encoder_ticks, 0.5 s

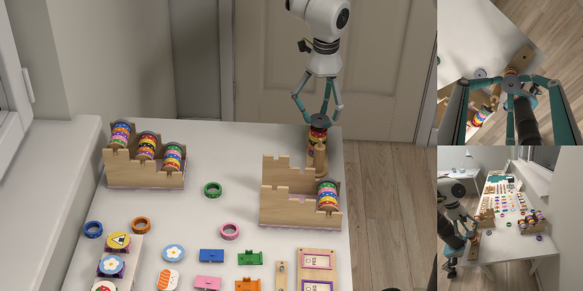R joints 71 94 -79 133 -97 81 45, 291 -341 127, 0 0 -100, -100 8 0, 39, tips 0 -25 198, 24 14 199, -22 14 199. Torso joints 325. Base. Camera 712 891 1115, -10 -76 -64, -99 15 -2
2857,3113,1146,3565,942,2970,2560,39,0,-25,198,24,14,199,-22,14,199,325,0,0,2048

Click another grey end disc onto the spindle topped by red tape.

2838,3105,1131,3559,919,2946,2565,23,0,7,187,-22,-12,176,21,-8,179,325,0,0,2048
